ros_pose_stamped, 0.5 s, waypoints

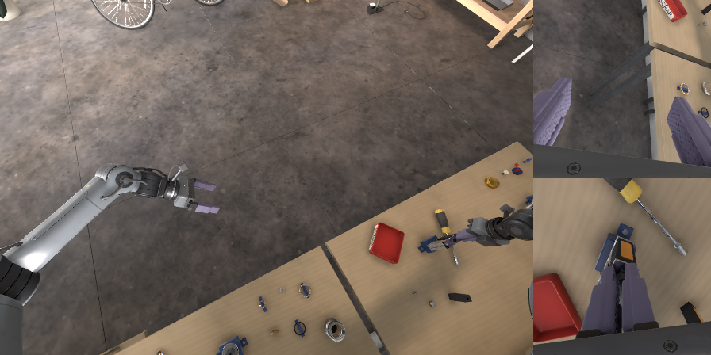R 313 -729 152, 0 0 -100, -54 -84 0, 9. L 462 171 260, -4 -80 -59, -89 -24 38, 94. Base. Camera 219 -2 971, 40 -2 -92, -4 -100 0
right_pose: {position: {x: 0.3125, y: -0.7292, z: 0.1515}, orientation: {x: -0.959, y: 0.284, z: 0.000, w: 0.001}}
right_gripper: {position: 0.0091}
left_pose: {position: {x: 0.4617, y: 0.1709, z: 0.2605}, orientation: {x: 0.755, y: -0.476, z: 0.223, w: 0.391}}
left_gripper: {position: 0.0940}
base: {forward: 0.0000, left: 0.0000, turn_left: 0.000}

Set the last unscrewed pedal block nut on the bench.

right_pose: {position: {x: 0.3130, y: -0.7293, z: 0.1546}, orientation: {x: -1.000, y: 0.005, z: 0.001, w: 0.000}}
right_gripper: {position: 0.0001}
left_pose: {position: {x: 0.4620, y: 0.1705, z: 0.2604}, orientation: {x: 0.755, y: -0.476, z: 0.223, w: 0.391}}
